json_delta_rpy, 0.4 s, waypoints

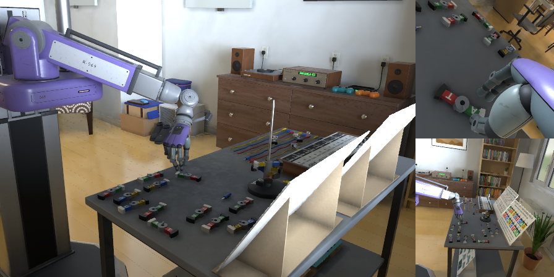R 485 258 46, 10 3 -99, 29 -96 0, 29, tips 15 26 122, 24 69 123, 6 70 123, -8 31 79, -18 32 71. Base. Camera 1295 -597 525, -60 74 -31, 77 64 3

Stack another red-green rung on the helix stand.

{"arm": {"position": {"x": 2.6, "y": 1.3, "z": -21.9}, "rotation": {"roll": -0.1, "pitch": 0.0, "yaw": -0.5}, "grip": 0.24, "thumb": {"thumb_x": 0.0, "thumb_y": 5.0, "thumb_z": 0.0}, "index": {"index_x": 0.0, "index_y": -2.0, "index_z": 0.0}, "middle": {"middle_x": 0.0, "middle_y": -4.0, "middle_z": 0.0}, "ring": {"ring_x": 0.0, "ring_y": -0.2, "ring_z": -0.4}, "little": {"little_x": 0.3, "little_y": 0.3, "little_z": 0.4}}, "base": {"forward": 0.0, "left": -0.1, "turn_left": 0.0}}
